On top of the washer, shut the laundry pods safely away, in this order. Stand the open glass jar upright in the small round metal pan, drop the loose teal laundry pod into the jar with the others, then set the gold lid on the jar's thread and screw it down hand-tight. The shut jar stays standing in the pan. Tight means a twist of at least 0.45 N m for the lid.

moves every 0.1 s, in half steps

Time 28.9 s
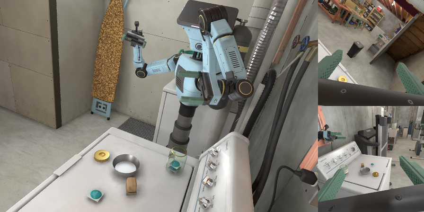C526 R469547532504507400402481495110e483609620 L528556406401508492489456589110e553500456

L500500500500500500488
L502506499501500496500
L504514499501498491500
L506526500503496484500
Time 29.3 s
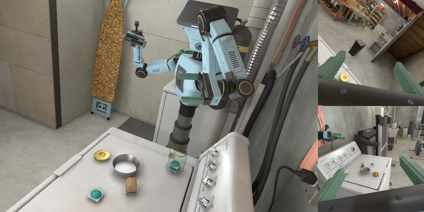C526 R469547532504507400402481495110e483609620 L529558406401512491486456589098e552500456

L508540499505494475500
L511550501505494469500
L511556501506494467500
L513558500506492467500
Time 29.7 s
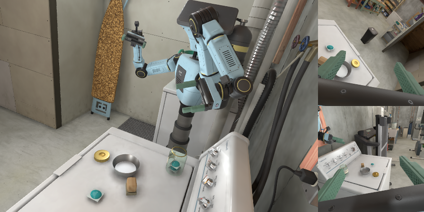C526 R469547532504507400402481495110e483609620 L531569406407534487472457586098e545503458

L515556499505492465500
L515556499505492465500
L515556499506492467500
L515556499506494467500
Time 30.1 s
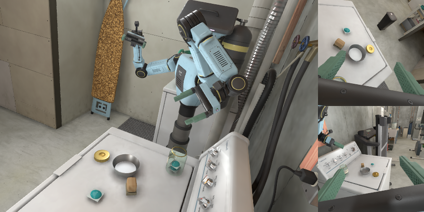C526 R469547532504507400402481495110e483609620 L535581406420557484457463582098e535509460

L515556501505494465500
L515554501505492465500
L518554503505492465500
L517554501505492465500
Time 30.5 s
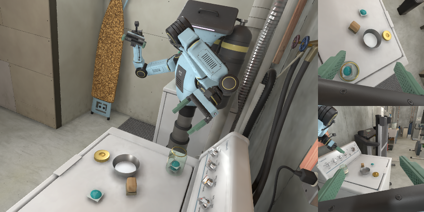C526 R469547532504507400402481495110e483609620 L539593406439577483444473578098e525517462

L517554501506492467500
L517552501506492467500e461542515
L520552502507494464500
L520552502507494464500
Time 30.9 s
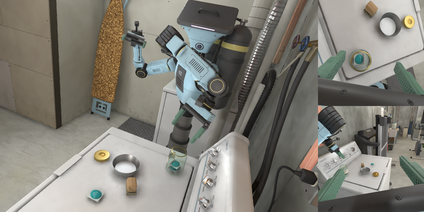C526 R469547532504507400402481495110e483609620 L543604407462591485435485574098e516527465

L518552503506492467500
L515548501505492469500
L515540501503494472500
L511530503503496478500
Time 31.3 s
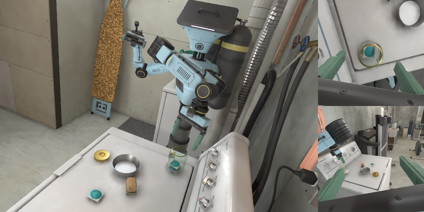C526 R469547532504507400402481495110e483609620 L546614407484598487429498570098e508538469

L509520501502498487500
L504510501
L502502499501500497500
L500500500
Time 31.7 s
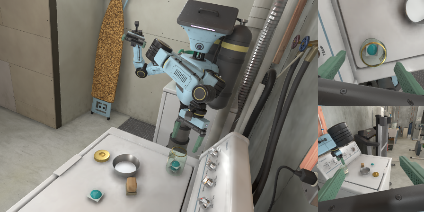C526 R469547532504507400402481495110e483609620 L547616407488599488428500570098e507542469

L498500501500500500500
hold
L496512499
L489530499
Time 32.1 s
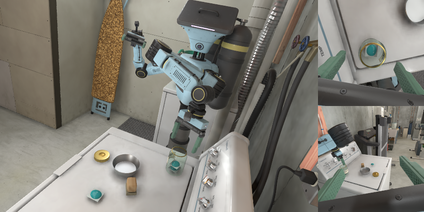C526 R469547532504507400402481495110e483609620 L546617407488598488428500570098e507543469

L485548501
L485558501
L490562501499498503500
L496562499
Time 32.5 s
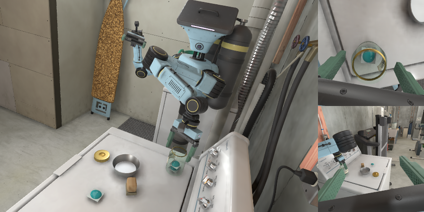C526 R469547532504507400402481495110e483609620 L544630407487598487428500569098e504550468

L500556500500500500500e493530485
L500546500
L498530501
hold
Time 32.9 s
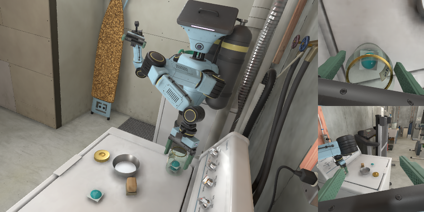C526 R469547532504507400402481495110e483609620 L544639407488598487428500569098e503556465

hold
L500498500500500500460
L500500500500500500460
L500500500500500500460
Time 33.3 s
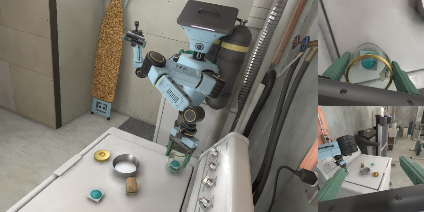C526 R469547532504507400402481495110e483609620 L544638407488598487428500569075e503556465

L500500500500500500460
L500500500500500500490
L500500500500500500490
L500500500500500500490
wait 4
L502478499500502500500
L498454501500504500500
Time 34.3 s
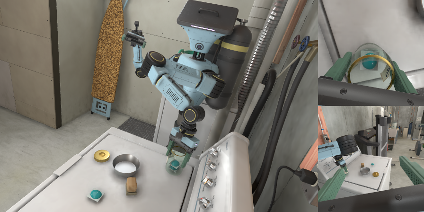C526 R469547532504507400402481495110e483609620 L544637407488598487428500570074e503555466

L483432499500506500500
L465424495500508500500
L434448490500508500500
L409480485500508500500
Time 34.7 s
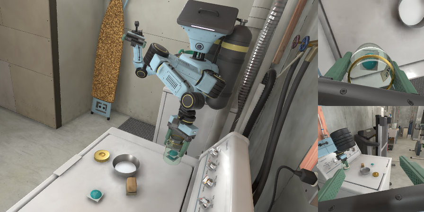C526 R469547532504507400402481495110e483609620 L536624406487598488432500573074e504548473

L396496483500508500500
L396498483500508500500
L396498485500508500500e498510513
L398498485500506500500e498508507
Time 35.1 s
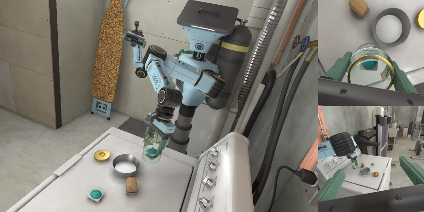C526 R469547532504507400402481495110e483609620 L514623402487599489437500577074e503551479

L398498485499506503500e497512503
L407502486499506503500e496516495
L431510489500506500500e496518493
L460518492500504500500e496516489
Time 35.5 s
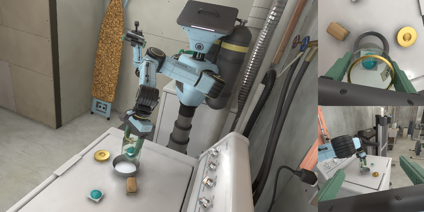C526 R469547532504507400402481495110e483609620 L495624399486598490440500580074e502554478

L482514497
hold
hold
hold
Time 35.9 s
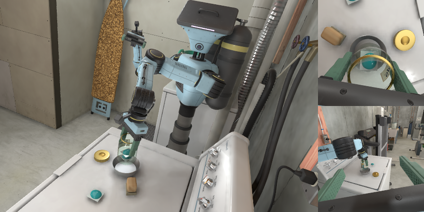C526 R469547532504507400402481495110e483609620 L492626399486598490441500581074e502555478

hold
L502498499e507472489
Le515444482
L501498497e520436477
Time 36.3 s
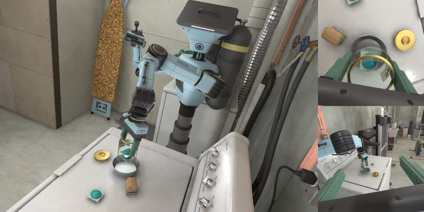C526 R469547532504507400402481495110e483609620 L492627399486598490441500581074e504550476

Le523438474
Le527440472
Le528444470
L502502499e524456471
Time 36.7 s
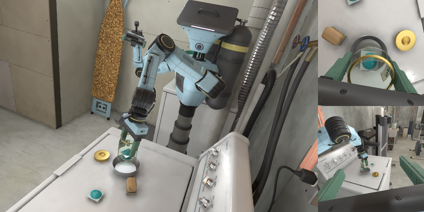C526 R469547532504507400402481495110e483609620 L492627399486598490441500581074e509537470

L501516496e511484475
L501532496e498508482
L501540497e493518485
L500536506e494516494
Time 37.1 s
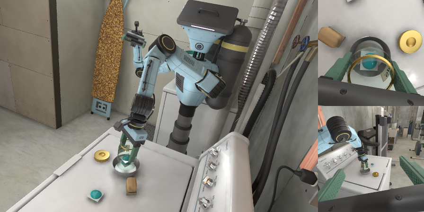C526 R469547532504507400402481495110e483609620 L492634398486598490441500581074e510537465

L495524525e495508512
L494512546e497498535
L490502566e496492554
L487500576e499490563
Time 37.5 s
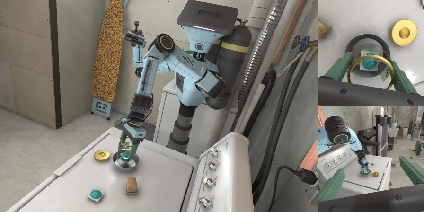C526 R469547532504507400402481495110e483609620 L490636409486598490441500581074e509537472

L485498576e506484557
L486500568e508484550
L488500552e505492541
L490504535e503500528
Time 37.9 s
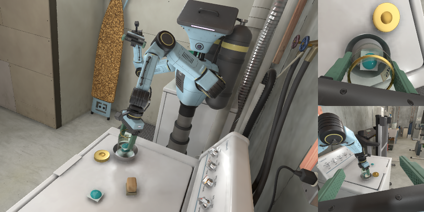C526 R469547532504507400402481495110e483609620 L488637422486598490441500581074e510535483

L493508517e500504513
L497510505500500500524e498504501
hold
L501504502
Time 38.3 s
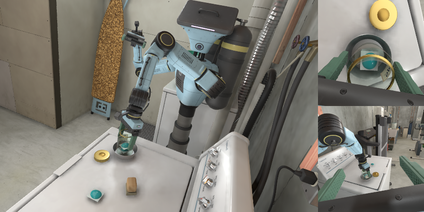C526 R469547532504507400402481495110e483609620 L487638423486598489441500581096e510535485

hold
hold
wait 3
L500478500499506503500
L500452500500514506500
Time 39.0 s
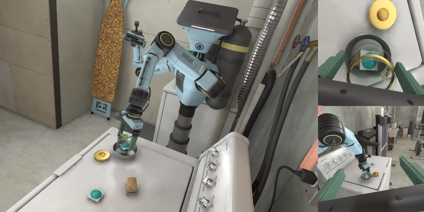C526 R469547532504507400402481495110e483609620 L487638424486598490441500581098e510534485

L498426501499524509500
L497412497497530511460e539442502
L493418479497532511500e537444479
L489440459499532511500
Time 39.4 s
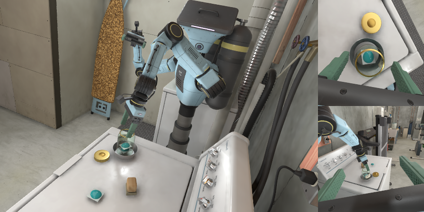C526 R469547532504507400402481495110e483609620 L486620422475597492460497592078e518523485

L484470430499534511500
L479492408498534513500
L478502400498532513500e484534406
L480502399498532513500e472558421
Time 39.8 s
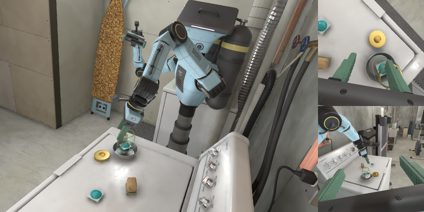C526 R469547532504507400402481495110e483609620 L482616404466594499484495599058e518524466

L477502402497534511500e482560413
L476504400498534513500
L478504400498532513500
L481502401498532513500
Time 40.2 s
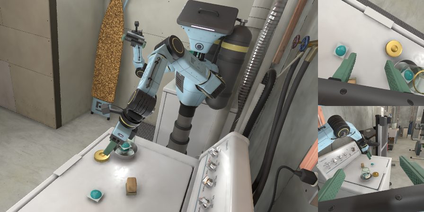C526 R469547532504507400402481495110e483609620 L477617383458590508510496599058e517536445

L481500407498530513500
L482502418497528511500e531580408
L487502439497520509500
L490502463498512507500
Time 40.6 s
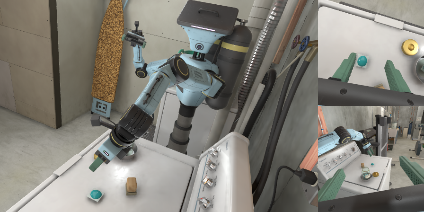C526 R469547532504507400402481495110e483609620 L474617365454587515530499595058e524551426

L493498483499506504500
hold
hold
L498500501
hold
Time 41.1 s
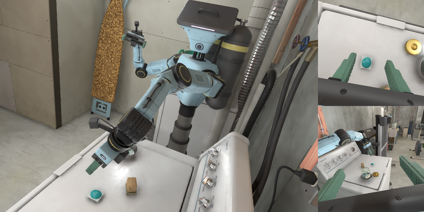C526 R469547532504507400402481495110e483609620 L473617363453587516533500594058e526554422

R500508500e500508500 L500508500e497512503
R500524500e500524500 L500524500e497528503
R500540500e500540500 L500540500e498540501
R500550500e503548501 L498550501e500546500
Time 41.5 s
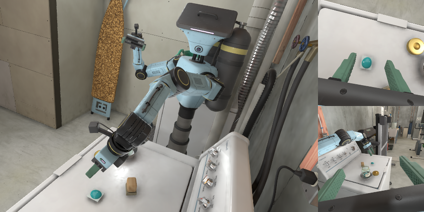C526 R469552532504507400402481495110e483614620 L473622363453587516533500594058e525560423

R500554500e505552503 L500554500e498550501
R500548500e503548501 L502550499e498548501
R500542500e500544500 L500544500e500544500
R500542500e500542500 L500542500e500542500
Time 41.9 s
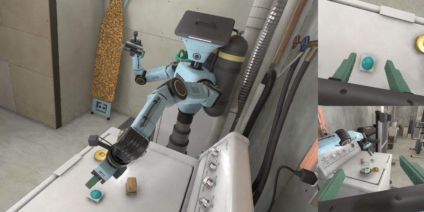C526 R469563532504507400402481495110e484624620 L473633363453587516533500595058e525570423

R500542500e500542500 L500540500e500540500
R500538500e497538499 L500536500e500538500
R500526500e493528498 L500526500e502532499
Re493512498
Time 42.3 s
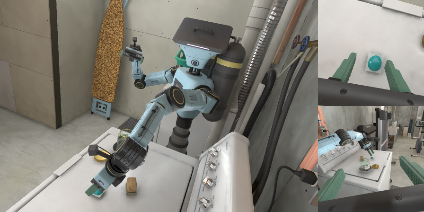C526 R469571532504507400402481495110e483632620 L473641363453587516533500594058e525578423

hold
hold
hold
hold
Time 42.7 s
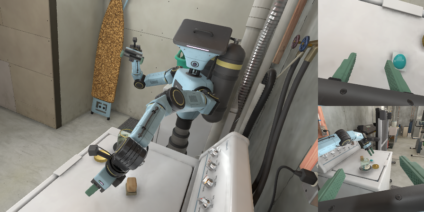C526 R469571532504507400402481495110e483632620 L473641363453587516533500594058e525579423

hold
L501502523500504500500
L503502549500510500500
L506500576500514500500
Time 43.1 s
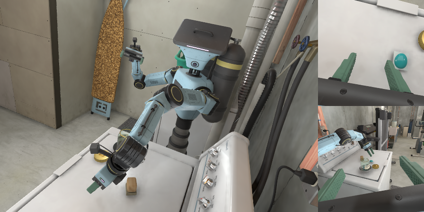C526 R469571532504507400402481495110e483632620 L473641368453586518536500593058e523575427

L509502587499518498500e470446564
L509502575499516498500
L505502553500510500500
L502502527502506499500
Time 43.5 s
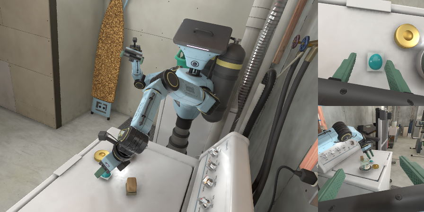C526 R469571532504507400402481495110e483632620 L475641382455587522545500589058e518566439

hold
hold
L501504502500494500500
L502508506500486500497
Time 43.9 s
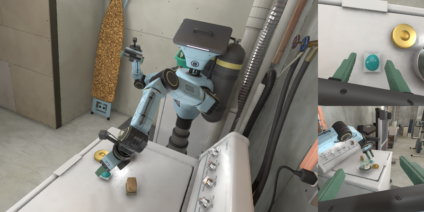C526 R469571532504507400402481495110e483632620 L475642384456587523546500589058e517566440

L501512508500480500500
L501516508500478500497
L500520506500482500500
L499522503500490500497
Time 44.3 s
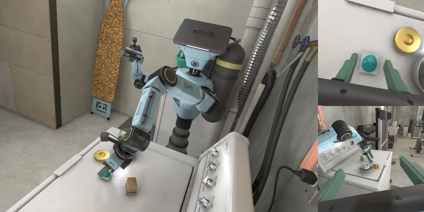C526 R469571532504507400402481495110e483632620 L475645386453587516532500595052e515565444

L501526502500496500500
L500526500500498500497
L500516500
L500504500500500500497
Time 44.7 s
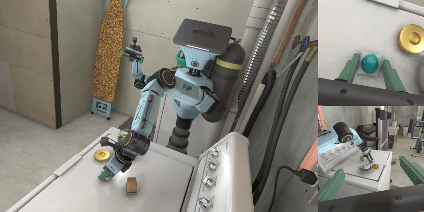C526 R469571532504507400402481495110e483632620 L475650386452587515529500596046e514567444

L500500500
L500500500500500500497
hold
L500500500500500500497
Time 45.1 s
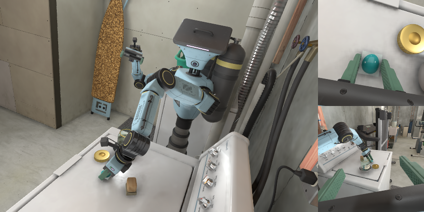C526 R469571532504507400402481495110e483632620 L475650386452587515529500596040e514567444

hold
hold
L500500500500500500497
hold
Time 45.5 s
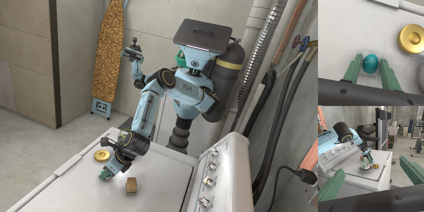C526 R469571532504507400402481495110e483632620 L475650386452587515529500596036e514567444

Le507492496
Le520478483
Le531468473
L501500497e538466469
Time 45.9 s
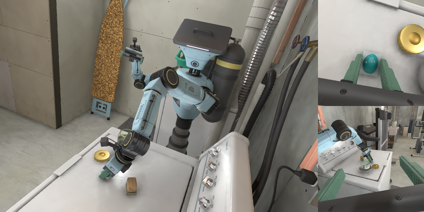C526 R469571532504507400402481495110e483632620 L475650387452587515530500596035e518563440

Le541470466
L502498499e540472468
L500480500e529474484
L500458500e514474506
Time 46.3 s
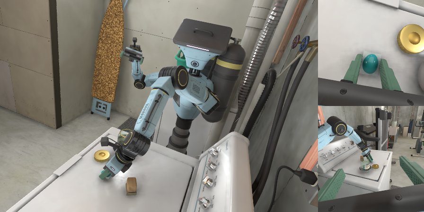C526 R469571532504507400402481495110e483632620 L475648386452587515530500596035e526557434

L503434501500496494500e503470528
L504418501498492486500e495466542
L504410499497488478500e487472550
L506410500499484471500e482484548
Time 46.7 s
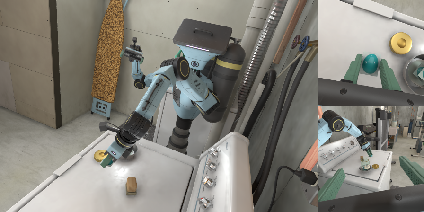C526 R469571532504507400402481495110e483632620 L476632386460591512524498597035e525550442

L509418508498482467500e479492547
L512428517498482467500e481494546
L514444531498482469500e480496549
L517458545498482469500e479498553
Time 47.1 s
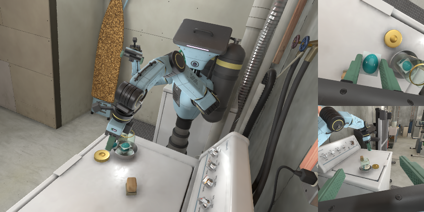C526 R469571532504507400402481495110e483632620 L478616390481598507510495599035e521549453

L520474561498482467500e479498566
L521486573498482467500e480500574
L525496584498482469500e480504580
L526500588498484469500e483510583
